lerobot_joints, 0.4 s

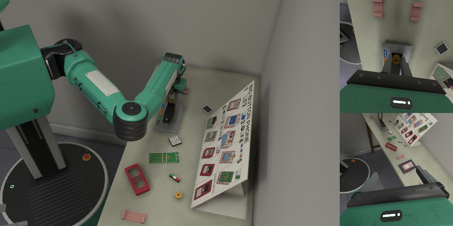R joints 68 28 -39 94 -74 89 -65, 593 -57 297, -12 79 -61, 83 42 37, 110. L joints 93 8 99 127 93 81 1, 220 597 61, 0 -1 -100, 69 72 -1, 25. Torso joints 556. Base. Camera 1100 133 1126, -58 30 -76, 46 89 0
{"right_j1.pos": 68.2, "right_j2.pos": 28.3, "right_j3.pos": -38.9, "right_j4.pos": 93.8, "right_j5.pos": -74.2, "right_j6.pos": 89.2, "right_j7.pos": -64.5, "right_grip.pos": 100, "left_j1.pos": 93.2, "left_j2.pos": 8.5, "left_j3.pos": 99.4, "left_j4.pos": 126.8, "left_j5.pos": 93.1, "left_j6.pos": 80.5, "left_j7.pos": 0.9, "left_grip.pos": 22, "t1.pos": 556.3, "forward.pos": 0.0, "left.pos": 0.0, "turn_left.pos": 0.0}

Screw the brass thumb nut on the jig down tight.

{"right_j1.pos": 68.2, "right_j2.pos": 28.3, "right_j3.pos": -38.9, "right_j4.pos": 93.8, "right_j5.pos": -74.2, "right_j6.pos": 89.2, "right_j7.pos": -64.6, "right_grip.pos": 100, "left_j1.pos": 92.9, "left_j2.pos": 8.3, "left_j3.pos": 99.4, "left_j4.pos": 127.0, "left_j5.pos": 93.4, "left_j6.pos": 80.8, "left_j7.pos": -8.8, "left_grip.pos": 14, "t1.pos": 556.2, "forward.pos": 0.1, "left.pos": 0.0, "turn_left.pos": 0.0}
